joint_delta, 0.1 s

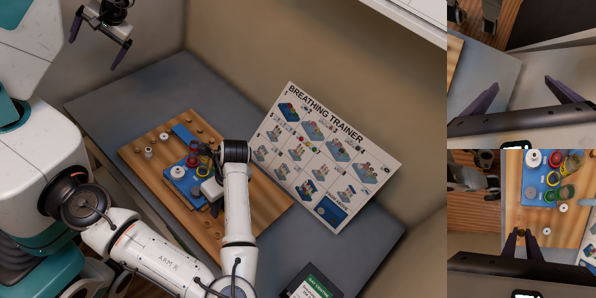R joints 103 91 -95 127 -85 97 -37, 318 -391 137, 0 0 -100, 96 -29 0, 21. L joints 139 8 -137 82 -47 95 -116, 455 194 271, -12 44 -89, -30 84 45, 128. Torso joints 333. Base. Camera -121 -554 993, 57 25 -78, 55 -82 14

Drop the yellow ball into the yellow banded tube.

R528413502498538507587495 B500500500
